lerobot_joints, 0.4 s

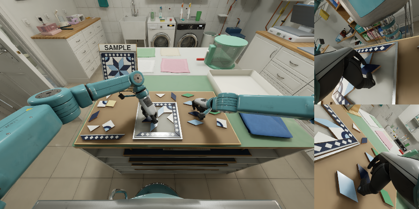R joints 93 55 -112 113 40 -48 70, 505 -224 25, -1 -1 -100, 98 21 -1, 24, tips 17 20 106, 16 74 108, 6 43 74. L joints 80 16 -86 67 112 -82 -89, 457 40 35, -1 1 -100, 71 70 0, 17, tips 17 -25 107, 17 -69 107, 7 -45 63. Torso joints 308. Base. Head 0 49. Camera 146 0 511, 66 0 -75, 0 -100 0
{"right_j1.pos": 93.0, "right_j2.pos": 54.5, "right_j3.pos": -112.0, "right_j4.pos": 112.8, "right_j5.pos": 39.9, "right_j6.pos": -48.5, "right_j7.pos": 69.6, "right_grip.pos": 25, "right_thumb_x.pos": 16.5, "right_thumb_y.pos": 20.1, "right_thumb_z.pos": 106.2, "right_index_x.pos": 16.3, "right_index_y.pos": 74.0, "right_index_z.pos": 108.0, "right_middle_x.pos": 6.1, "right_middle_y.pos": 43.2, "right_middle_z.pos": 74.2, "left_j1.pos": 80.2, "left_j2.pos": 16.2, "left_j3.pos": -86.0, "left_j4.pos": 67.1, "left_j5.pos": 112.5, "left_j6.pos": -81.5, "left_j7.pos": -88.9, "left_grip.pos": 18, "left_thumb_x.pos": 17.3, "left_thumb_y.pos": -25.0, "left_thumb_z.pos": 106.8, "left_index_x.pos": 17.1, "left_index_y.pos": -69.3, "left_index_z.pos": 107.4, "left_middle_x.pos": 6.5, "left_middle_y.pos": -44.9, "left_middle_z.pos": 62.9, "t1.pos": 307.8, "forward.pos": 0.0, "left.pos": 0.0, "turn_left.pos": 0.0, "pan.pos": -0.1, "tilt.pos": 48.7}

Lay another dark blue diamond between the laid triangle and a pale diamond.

{"right_j1.pos": 91.7, "right_j2.pos": 54.1, "right_j3.pos": -112.0, "right_j4.pos": 112.0, "right_j5.pos": 38.4, "right_j6.pos": -47.9, "right_j7.pos": 70.3, "right_grip.pos": 25, "right_thumb_x.pos": 16.1, "right_thumb_y.pos": 20.3, "right_thumb_z.pos": 106.2, "right_index_x.pos": 16.0, "right_index_y.pos": 74.1, "right_index_z.pos": 107.9, "right_middle_x.pos": 6.1, "right_middle_y.pos": 43.2, "right_middle_z.pos": 74.3, "left_j1.pos": 79.4, "left_j2.pos": 15.9, "left_j3.pos": -86.2, "left_j4.pos": 66.7, "left_j5.pos": 112.0, "left_j6.pos": -81.1, "left_j7.pos": -89.4, "left_grip.pos": 2, "left_thumb_x.pos": 18.0, "left_thumb_y.pos": -36.1, "left_thumb_z.pos": 102.6, "left_index_x.pos": 18.8, "left_index_y.pos": -58.7, "left_index_z.pos": 103.1, "left_middle_x.pos": 6.5, "left_middle_y.pos": -44.9, "left_middle_z.pos": 62.8, "t1.pos": 307.8, "forward.pos": 0.0, "left.pos": 0.0, "turn_left.pos": 0.0, "pan.pos": -0.2, "tilt.pos": 48.7}
